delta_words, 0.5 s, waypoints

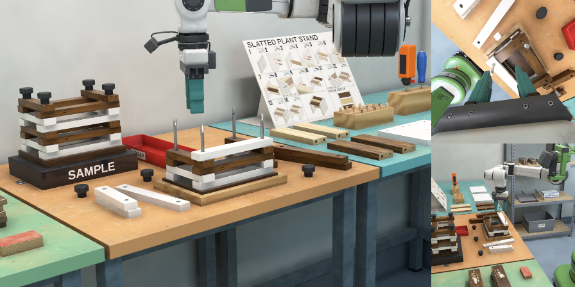R -52 278 1516, 0 100 0, -17 0 99, 48. Base. Camera 1280, -1 23 97, 100 3 0

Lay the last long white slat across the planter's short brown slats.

R left 94 down 56 near 12 cw 35 B500500500
